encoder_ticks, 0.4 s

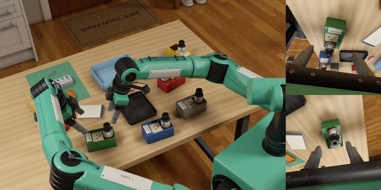R joints 90 1 -72 74 81 -87 10, 632 160 151, 16 30 -94, -88 47 0, 59. L joints 108 37 -111 63 -43 90 85, 688 259 142, -23 -44 -87, 89 -46 0, 95. Torso joints 475. Base. Camera -304 750 1242, 58 -46 -67, -66 -75 -5
3071,2058,1229,2890,2974,1055,2163,59,3278,2470,789,2767,1555,3077,3019,95,475,0,0,2048

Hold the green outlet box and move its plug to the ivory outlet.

3071,2058,1229,2892,2974,1055,2164,59,3279,2471,789,2769,1555,3077,3020,95,475,-4,-1,2055
